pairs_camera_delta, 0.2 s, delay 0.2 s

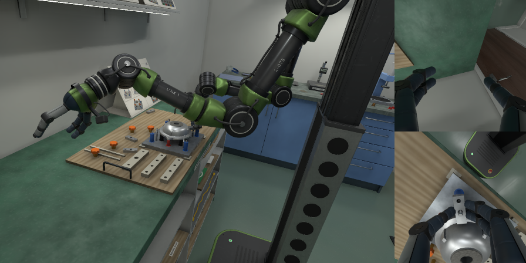R -13 -28 1197, -12 91 41, 43 41 -80, 16, tips 0 -17 145, 12 15 146, -12 16 146. L -363 1 650, -67 71 22, -29 2 -96, 89, tips 0 53 145, 12 -53 146, -12 -53 146. Base. Camera 560, 12 -90 -41

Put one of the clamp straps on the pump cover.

R: position x=+0 y=+2 z=+2 grip=+2 thumb thumb_x=+0 thumb_y=-2 thumb_z=+0 index index_x=+0 index_y=+2 index_z=+0 middle middle_x=+0 middle_y=+2 middle_z=+0 | L: position x=+0 y=+0 z=+0 grip=-1 thumb thumb_x=+0 thumb_y=+0 thumb_z=+0 index index_x=+0 index_y=+0 index_z=+0 middle middle_x=+0 middle_y=+0 middle_z=+0 | base forward=+0 left=+0 turn_left=+0.0
